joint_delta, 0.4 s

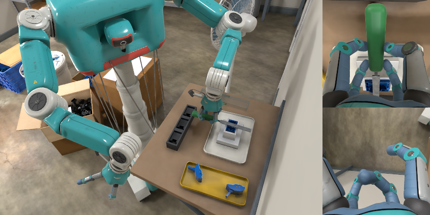R joints 61 26 -58 55 -129 104 147, 529 -281 122, -16 -40 -90, 33 84 -43, 72, tips 0 -102 102, 31 0 124, 0 -17 79, -32 0 123. L joints 54 38 -64 86 -109 82 -136, 457 185 92, -7 -6 -100, -98 18 6, 33, tips 0 22 122, 24 0 122, 0 -24 122, -23 0 122. Torso joints 613. Base. Camera 922 -233 813, -63 28 -72, 50 86 -10

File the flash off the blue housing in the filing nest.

R501499500498500499499501t500501500i501500500m500500501r500500500 L493516504487514490471485t500475485i462498473m502537474r536498475 B500500500
